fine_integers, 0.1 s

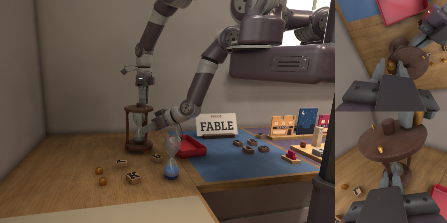R 476 249 106, 79 36 -50, 41 -91 0, 12. L 558 214 208, 1 0 -100, -69 72 -1, 35. Base. Camera -255 704 365, 77 -60 -21, -61 -79 3
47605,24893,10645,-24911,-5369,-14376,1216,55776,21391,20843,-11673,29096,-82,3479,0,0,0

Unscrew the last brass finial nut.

47614,24897,10469,-24914,-5396,-14335,0,55802,21499,20826,-5284,30919,-58,3479,-21,-2,0
